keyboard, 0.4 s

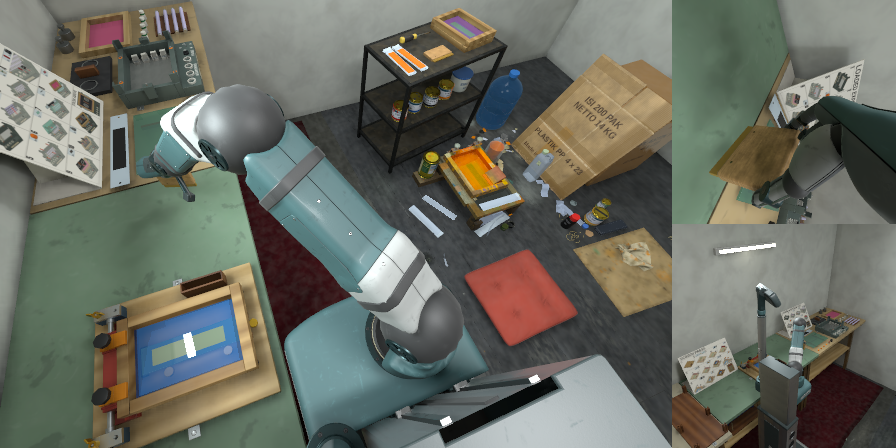R -448 656 549, -4 78 63, -100 0 -6, 60, tips 13 -3 124, 16 99 126, 6 45 63. Base. Camera 766, 0 87 50, 100 0 0

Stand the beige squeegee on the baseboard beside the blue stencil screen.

> d12 r8 s32 k1 q1 l1 x15 thumb 1 0 -1
